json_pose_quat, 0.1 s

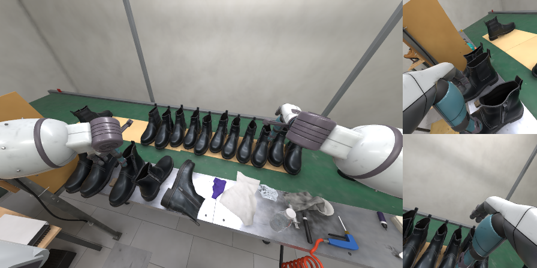R 638 -250 325, 47 0 -88, 83 -35 44, 112, tips 22 -8 154, 30 124 154, 6 125 154. L 437 458 197, 7 0 -100, -7 -100 0, 84, tips 21 -6 153, 30 -110 154, 5 -110 154. Base. Head 8 42. Camera 127 12 694, 74 10 -67, 14 -99 0
{"right": {"position": [0.638, -0.250, 0.325], "rotation": [0.136, 0.796, 0.554, 0.200], "gripper": 0.112, "thumb": [0.022, -0.008, 0.154], "index": [0.030, 0.124, 0.154], "middle": [0.006, 0.125, 0.154]}, "left": {"position": [0.437, 0.458, 0.197], "rotation": [0.000, 0.999, -0.035, 0.034], "gripper": 0.084, "thumb": [0.021, -0.006, 0.153], "index": [0.030, -0.110, 0.154], "middle": [0.005, -0.110, 0.154]}, "base": [0.000, 0.000, 0.000], "head": [0.139, 0.731]}

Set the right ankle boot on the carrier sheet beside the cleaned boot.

{"left": {"position": [0.430, 0.455, 0.158], "rotation": [0.002, 0.998, -0.026, 0.048], "gripper": 0.078, "thumb": [0.021, -0.011, 0.153], "index": [0.030, -0.106, 0.154], "middle": [0.005, -0.108, 0.154]}, "head": [0.140, 0.731]}
